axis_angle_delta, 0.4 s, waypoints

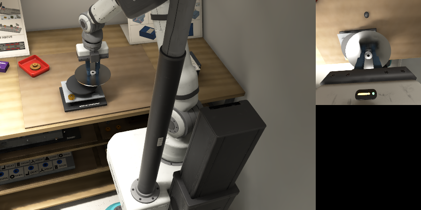R 443 199 146, 0 0 -100, 1 -100 0, 23. Base. Camera -541 403 981, 63 -33 -70, -34 -93 13

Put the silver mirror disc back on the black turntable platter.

position: 0.1 4.2 -1.6; rotation: -0.39 0.20 -0.90 0.4; gripper: 0.0
base: 0.0 0.0 0.0
